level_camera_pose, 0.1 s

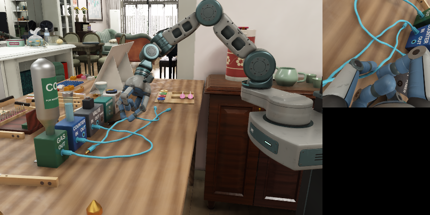R -121 332 972, -28 81 -52, -92 -9 37, 5, tips 0 -11 158, 21 0 125, 0 13 159, 23 0 99. Base. Camera 380, 0 29 96, 100 0 0
R470583493472581448408491537005t500500500i500500500m500500500r500500500 B500500500

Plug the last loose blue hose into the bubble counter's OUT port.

R469583494473580447407492536003t500501500m500499499r500500499
